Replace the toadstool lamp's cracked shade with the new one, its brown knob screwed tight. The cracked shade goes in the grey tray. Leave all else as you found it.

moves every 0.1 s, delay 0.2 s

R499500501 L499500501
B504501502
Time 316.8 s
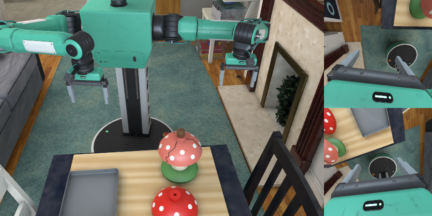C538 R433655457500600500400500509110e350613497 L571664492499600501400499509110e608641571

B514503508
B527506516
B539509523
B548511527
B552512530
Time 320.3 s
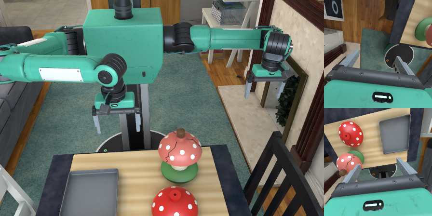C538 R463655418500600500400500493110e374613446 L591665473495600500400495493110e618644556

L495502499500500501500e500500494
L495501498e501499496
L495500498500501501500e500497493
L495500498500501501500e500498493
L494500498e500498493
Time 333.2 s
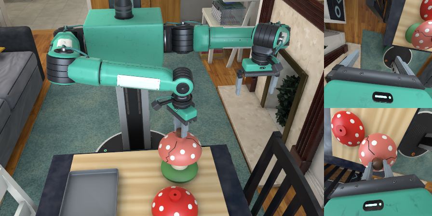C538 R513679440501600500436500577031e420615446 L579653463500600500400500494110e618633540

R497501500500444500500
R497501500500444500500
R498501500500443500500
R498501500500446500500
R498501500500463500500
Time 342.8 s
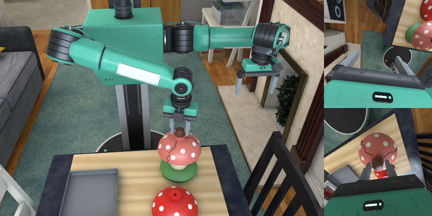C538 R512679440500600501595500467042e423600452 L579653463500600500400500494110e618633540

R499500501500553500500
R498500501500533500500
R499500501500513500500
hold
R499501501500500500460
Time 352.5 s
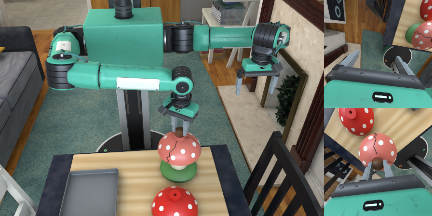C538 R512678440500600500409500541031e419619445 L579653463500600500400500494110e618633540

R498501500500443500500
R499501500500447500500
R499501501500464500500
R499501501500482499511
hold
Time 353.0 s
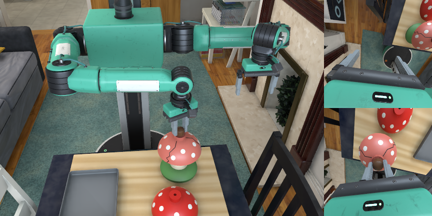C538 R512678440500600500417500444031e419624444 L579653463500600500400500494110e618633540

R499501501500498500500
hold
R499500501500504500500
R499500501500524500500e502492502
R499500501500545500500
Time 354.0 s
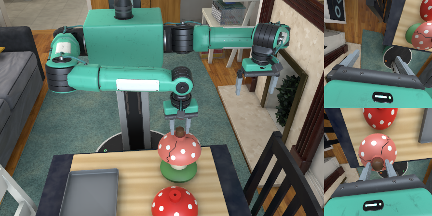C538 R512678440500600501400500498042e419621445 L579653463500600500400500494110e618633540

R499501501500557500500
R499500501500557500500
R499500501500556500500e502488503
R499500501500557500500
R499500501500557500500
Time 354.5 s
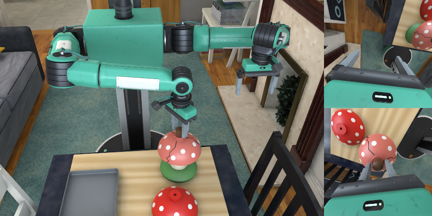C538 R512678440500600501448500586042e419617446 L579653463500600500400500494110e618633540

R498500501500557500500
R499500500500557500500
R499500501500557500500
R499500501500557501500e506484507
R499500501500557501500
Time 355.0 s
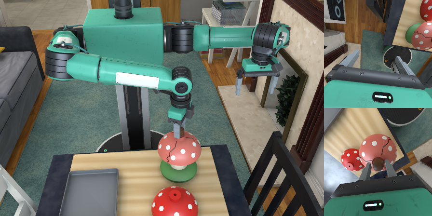C538 R512678440501600501548499587042e420611447 L579653463500600500400500494110e618633540

R499500501500557500500
R499501501500557500500
R498501500500557500500
R499500501500557501500
R499499501500557501500
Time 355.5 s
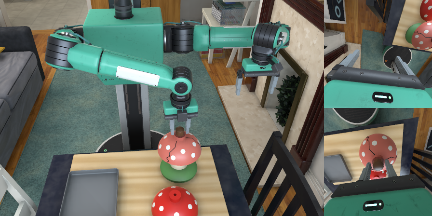C538 R512678440501600501600499502042e422603451 L579653463500600500400500494110e618633540

R499500501500557500500
R499500501500553500500
R499500501500533500500
R499500501500513500500
hold
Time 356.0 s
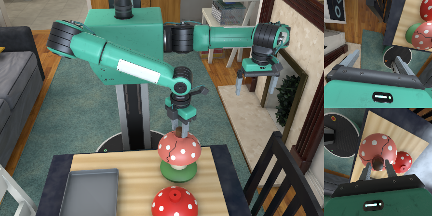C538 R512678440501600501553500415042e424595455 L579653463500600500400500494110e618633540

R498501501500500500460
R499500501499499500460
R499500501499499500469
hold
R499500501500500500500
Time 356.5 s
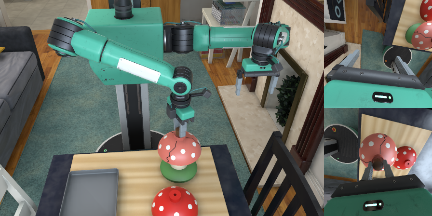C538 R512678440501600501543500410031e425594456 L579653463500600500400500494110e618633540

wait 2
R499500501500477500500
R499500501500454500500
R499500501500444499500
R499500501500443499500
R499500501500443499500
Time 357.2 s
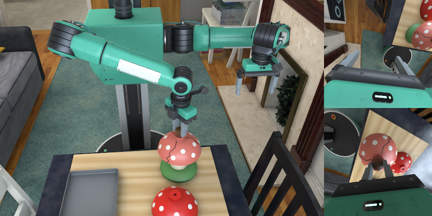C538 R512678440500600501570500429031e424597454 L579653463500600500400500494110e618633540

R499500501500443499500e497513494
R499500501500443499500
R498500502500443499500
R498501502500444499500
R498501502500443499500
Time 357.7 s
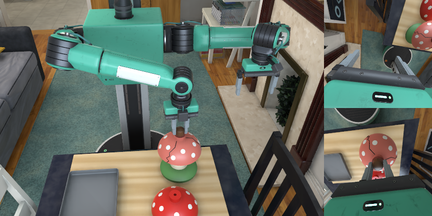C538 R512678440500600501597500525031e421605450 L579653463500600500400500494110e618633540

R499501502500443500500
R498501501501443500500
R498501501501443500500
R498501501501443499500
R498501501501443499500
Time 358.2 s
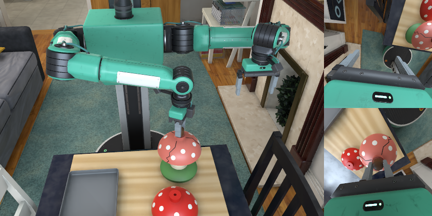C538 R512678440500600500527500596031e420612447 L579653463500600500400500494110e618633540

R498501501500443500500
R498501501500443500500e501506499
R498501501500443500500
R498501501500443500500
R498501500500443500500
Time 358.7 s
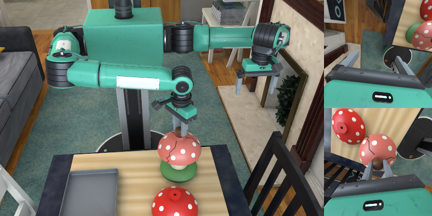C538 R512678440501600500431500572031e419618446 L579653463500600500400500494110e618633540

R498501500500443500500
R498501500500443500500
R499500501500444500500
R499499501500443499500
R499499501500443499500
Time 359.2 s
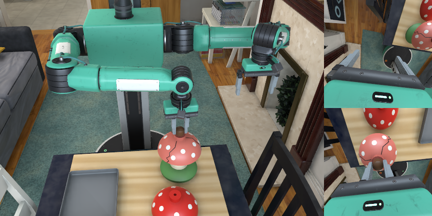C538 R512678440500600501403500476031e419622445 L579653463500600500400500494110e618633540

R499498501500447499500
R499498501500466499500
hold
R499501501500498500500
hold
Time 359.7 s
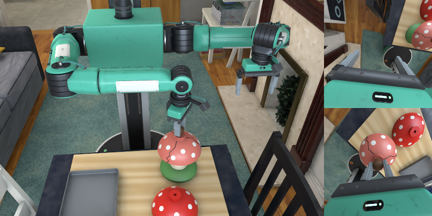C538 R512677440501600501459501409031e418625444 L579653463500600500400500494110e618633540

hold
R499495501500501500500
R499489501500502500500
R499485501500502500500
R498483501500502500500 L497500501
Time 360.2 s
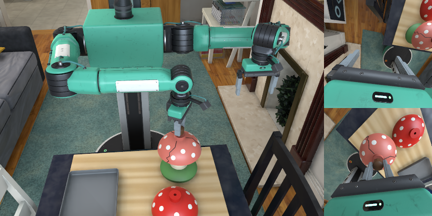C538 R512676440501600501460501408031e419625444 L579653463500600500400500494110e618633540

R490477502 L491502498
R479473502500502500500 L481504495500500500491
R463479503500502500500 L468507490e497492479
R450488503500502500500e456490495 L458509487499500500486
R444494504500502500500e449493496 L452511484
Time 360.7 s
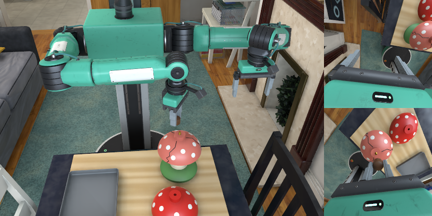C538 R507664441501600500457501410031e415619444 L574654461500600500400500494101e618633537

R443497504e448495499 L450512484500500500491
R444499505501502501500e449500501 L450513484
R444498505e448500504 L450512483499500501492
R444498505501502501500 L449512483
R444498504 L449512484500500500492
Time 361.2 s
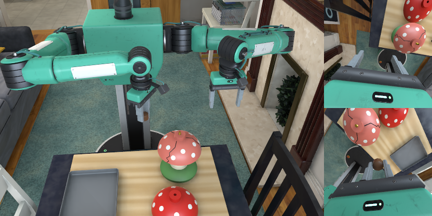C538 R478662442501600500454501411031e388616443 L549660452500600500400500494076e614628519

R443498504500502500500 L449512484500500500500
R443499504500502500500 L451512484
R444498505 L455514485
R444498505501502501500e450502523 L461514487e475498466
R444498505e450502527 L472513492e483499477
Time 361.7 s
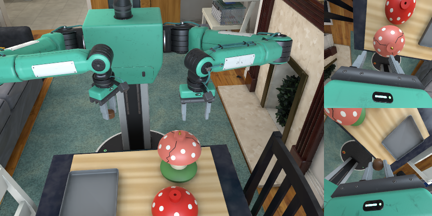C538 R448660444501600500451501413031e359618449 L523667443500600500400500493068e602625494

R444498505500502500500e451505530 L485512496499500500497e490501488
R444498505500502500500e453507533 L494511499
R445498505500502501500e455507535 L498509501
R446498504500502501500e460507536 L500505501
R451499503e465507535
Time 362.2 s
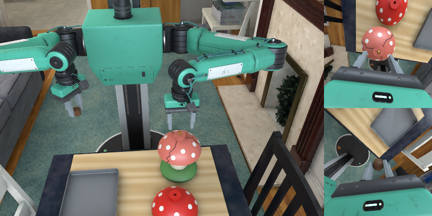C538 R419659446501600500448501414031e332621464 L512673440500600500400500493065e594626484

R461499503501502500500
R473499503 L500501501
R487500502500501501500
R496501501
hold
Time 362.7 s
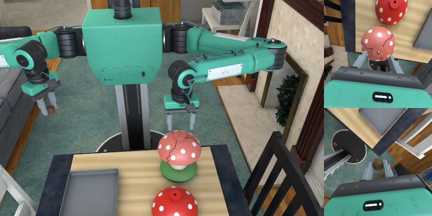C538 R398658447501600501446501416031e315625481 L512674440500600499400500493065e594626484

hold
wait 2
R501500501 L501500501
R502500501
L501501501
hold
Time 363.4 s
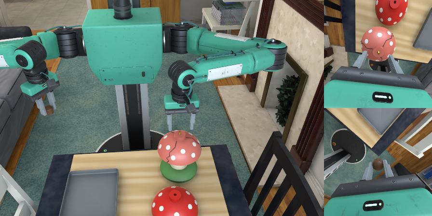C538 R398658447500600501446501416031e314625481 L512674440500600499400500493065e594626484

R500501501
hold
L500504502500500500496
L499509503
L498514503501500501495
L498517502
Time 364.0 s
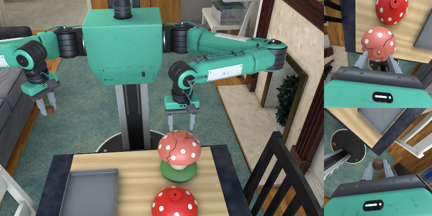C538 R398658447500600501446501416031e315625481 L513675440500600499400500493061e595627484

L499518501500500500500
L500517501
L500512501
L500506501
hold
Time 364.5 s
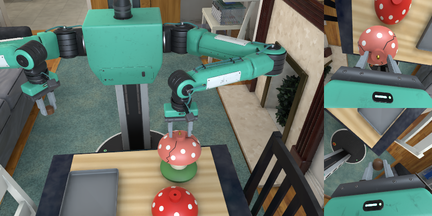C538 R398658447500600501446501416031e315625481 L512683440500600500400500493056e595631484

hold
L500500501500500500460
L500500501500500500460
L500500501500500500460
L500501501500500500490
L500501501500500500490
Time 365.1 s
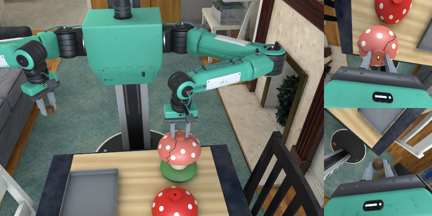C538 R398658447500600501446501416031e315625481 L512684440500600500400500493039e595631483

L501501501500500500490
hold
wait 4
L500492501
L500483501
L500474501
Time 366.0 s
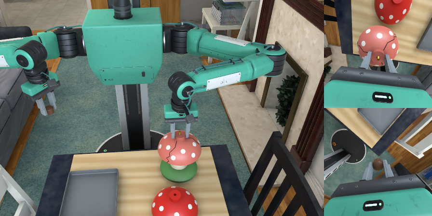C538 R398658447500600501446501416031e315625481 L512684440500600501400500493039e595631484

L499468502e498482500
L496459500e494477497
L491455497e489478492
L477462492e477479481
L463475487e467482472
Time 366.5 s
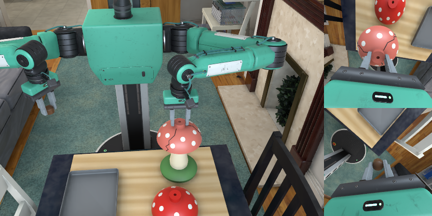C538 R398658447500600501446501416031e315625481 L511667440500600500400500493039e594624483

L454487482e461486468
L451496481e458491468
L450501481e456493470
L451502482
L451503482
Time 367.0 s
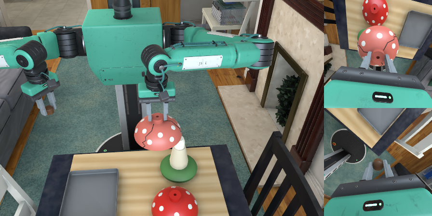C538 R398658447500600501446501416031e315625481 L490657431500600501400500493039e577616470

L450504481
L451507481
L452509481e451500483
L453512481e452502486
L453516482e451506488
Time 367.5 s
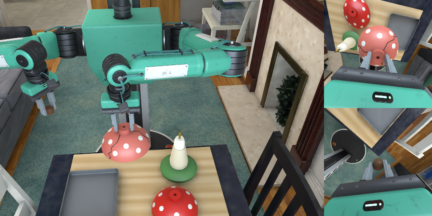C538 R398658447500600501446501416031e315625481 L463659421500600501400500493039e552615457

L456522483e453511490
L459527483e455514492
L464533485e460517494
L470541488e465523495
L480547492e477525497
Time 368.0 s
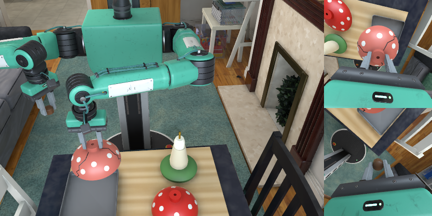C538 R398658447500600501446501416031e315625481 L439670411500600501400500493039e526619450

L488551495e485525498
L496549497
L500543499
L501530501
L501519502
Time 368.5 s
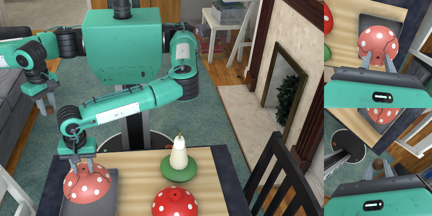C538 R398658447500600501446501416031e315625481 L431694408500600501400500493039e515632449

L501509502
L501503501
hold
hold
hold
hold
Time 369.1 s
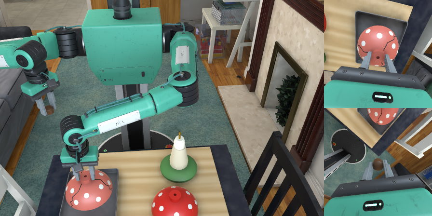C538 R398658447500600501446501416031e315625481 L430701408500600500400500493039e515637448

hold
L502499501
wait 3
L501507500
L502514500
L502518500
L502518501
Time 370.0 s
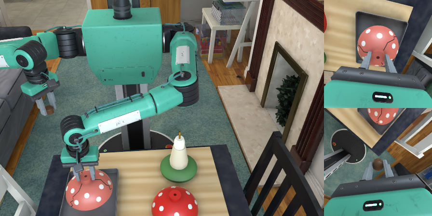C538 R398658447500600501446501416031e315625481 L431702408500600500400500493039e515638448

L501515501
L501511501499500500527
L501506501
Le498496500
hold
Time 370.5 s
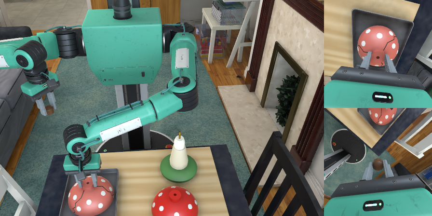C538 R398658447500600501446501416031e315625481 L431710407500600500400500493040e515643448

hold
hold
L501491501
L504480501
L518473499
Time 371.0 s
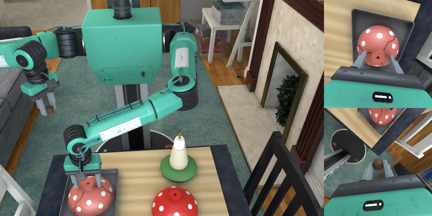C538 R398658447500600501446501416031e315625481 L431711408500600500400500493066e515642448

L534473496
L547479493
L553487493e543490504
L556493492e544492506
L556496492e543496508
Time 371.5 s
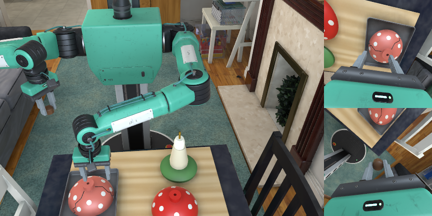C538 R398658447500600501446501416031e315625481 L443699406500600499400500493066e527636449

L556498493e540498509
L556500493e539499511
L557501492e538498513
L557502492
L557503492
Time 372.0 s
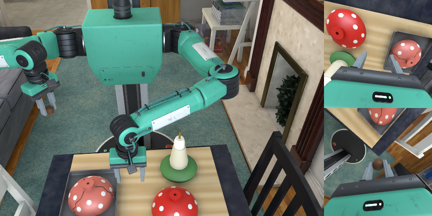C538 R398658447500600501446501416031e314625481 L473697401500600500400500493066e550634453

L555505492
L549508493e525502513
L541510495
L524512498
L511513500
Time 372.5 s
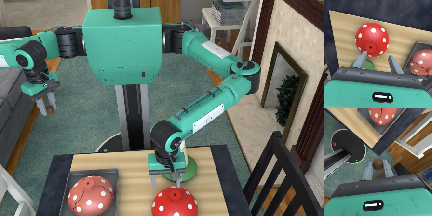C538 R398658447500600501446501416031e314625481 L501699396499600500400499493066e569635462

L502508500
L500502500500500500500
L500500501
hold
L500501502500500500496
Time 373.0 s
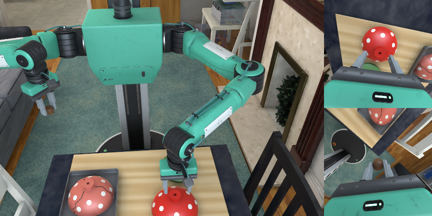C538 R398658447500600501446501416031e314625481 L508703395500600500400500493066e572637463

L497505502
L495510501500500500492
L495514501
L497516501
L499515501
